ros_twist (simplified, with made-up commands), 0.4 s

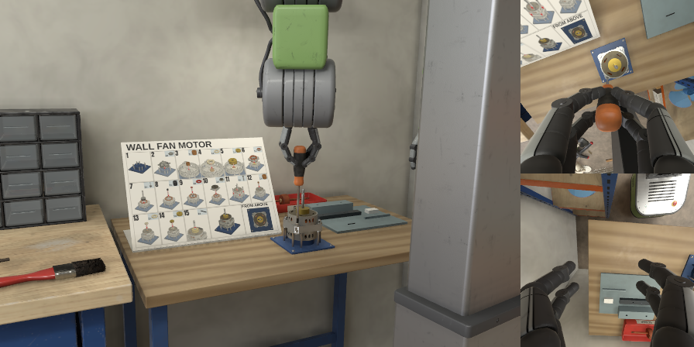R 380 -508 208, 0 1 -100, 5 100 1, 90, tips 18 -53 146, 18 53 147, -18 53 147, -18 -53 147. L 472 -103 235, 0 0 -100, -48 -88 0, 7, tips 19 13 145, 18 -10 145, -18 -10 145, -18 12 146. Base. Camera -458 600 423, 83 -52 -19, -53 -85 1

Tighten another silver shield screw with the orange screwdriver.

right_twist: {linear: {x: 0.000, y: 0.000, z: 0.000}, angular: {x: 0.00, y: 0.00, z: 0.00}}
right_gripper: {position: 0.091}
right_thumb: {thumb_x: 0.000, thumb_y: 0.000, thumb_z: 0.000}
right_index: {index_x: 0.000, index_y: 0.000, index_z: 0.000}
right_middle: {middle_x: 0.000, middle_y: 0.000, middle_z: 0.000}
right_ring: {ring_x: 0.000, ring_y: 0.000, ring_z: 0.000}
left_twist: {linear: {x: 0.002, y: -0.001, z: 0.014}, angular: {x: 0.00, y: -0.01, z: -1.12}}
left_gripper: {position: 0.000}
left_thumb: {thumb_x: 0.000, thumb_y: 0.000, thumb_z: 0.000}
left_index: {index_x: 0.000, index_y: 0.000, index_z: 0.000}
left_middle: {middle_x: 0.000, middle_y: 0.000, middle_z: 0.000}
left_ring: {ring_x: 0.000, ring_y: 0.000, ring_z: 0.000}
cmd_vel: {linear: {x: 0.000, y: 0.000}, angular: {z: 0.000}}
